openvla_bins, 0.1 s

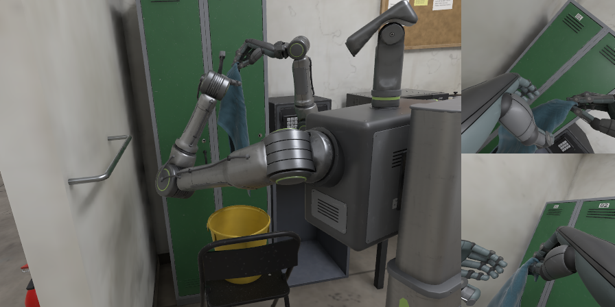R 26 -352 1222, -70 59 40, -57 -80 18, 0, tips 21 47 149, 27 63 150, 8 60 151, -15 57 145, -32 60 130. L -20 -269 1169, 55 -12 83, 83 17 -53, 91, tips 18 -1 148, 25 -110 149, 5 -110 149, -15 -111 145, -33 -112 128. Camera 1400, -6 -96 -29

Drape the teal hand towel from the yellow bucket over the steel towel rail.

128 128 128 128 128 128 0 128 128 128 128 128 128 128 128 128 128 128 128 128 128 128 133 126 136 125 125 126 204 128 128 128 128 128 128 128 128 128 128 128 128 128 128 128
